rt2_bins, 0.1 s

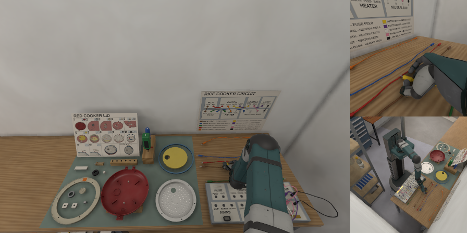R 641 -96 6, 57 39 -72, 57 -82 0, 12, tips 17 28 106, 18 66 108, 6 44 74. Base. Camera 24 182 940, 74 8 -66, 10 -99 0

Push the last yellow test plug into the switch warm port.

0 129 128 127 128 128 128 222 128 128 128 128 128 128 128 128 128 128 128 128
